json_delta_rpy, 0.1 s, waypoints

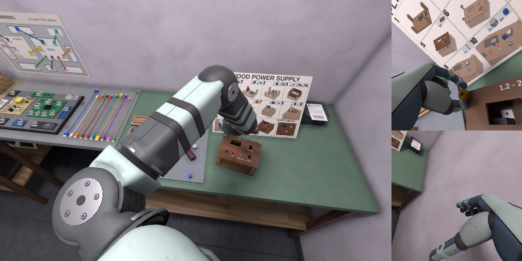R 332 -454 549, 0 0 -100, 100 0 0, 81, tips 13 -10 103, 18 89 104, 3 90 105, -11 90 102. L 574 304 93, 1 3 -100, -60 -80 -3, 6, tips 4 -26 105, 23 -51 106, 6 -38 59, -9 -35 52. Base. Head 43 52. Camera 109 51 764, 45 42 -79, 69 -73 0

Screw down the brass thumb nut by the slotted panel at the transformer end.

{"right": {"position": {"x": 0.3, "y": -0.4, "z": -0.2}, "rotation": {"roll": 0.0, "pitch": -0.1, "yaw": 0.0}}, "left": {"position": {"x": -0.4, "y": -0.3, "z": 0.8}, "rotation": {"roll": -0.4, "pitch": 0.2, "yaw": 0.5}, "grip": 0.15, "thumb": {"thumb_x": 11.0, "thumb_y": 3.0, "thumb_z": -1.0}, "index": {"index_x": -10.0, "index_y": -3.0, "index_z": -1.0}, "middle": {"middle_x": -0.1, "middle_y": -0.1, "middle_z": -1.3}, "ring": {"ring_x": 0.0, "ring_y": 0.0, "ring_z": -0.7}}, "base": {"forward": -0.1, "left": 0.3, "turn_left": 0.0}, "head": {"pan": -0.6, "tilt": 0.0}}
